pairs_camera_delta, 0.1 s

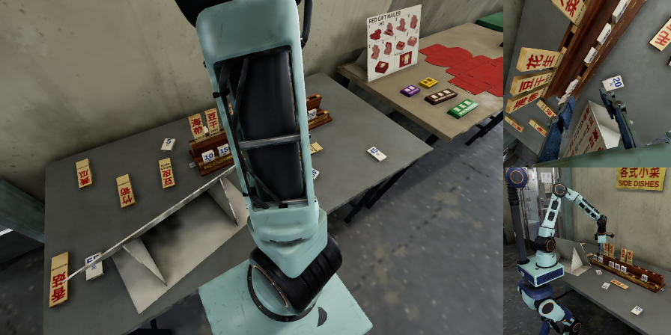R -29 -107 707, -25 53 81, 95 30 9, 59. Base. Camera 1460, 0 -60 -80

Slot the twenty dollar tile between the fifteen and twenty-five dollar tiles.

position x=+21 y=+25 z=+3 rotation rx=-15.8 ry=+3.6 rz=+15.5 | base forward=+0 left=+0 turn_left=+0.0
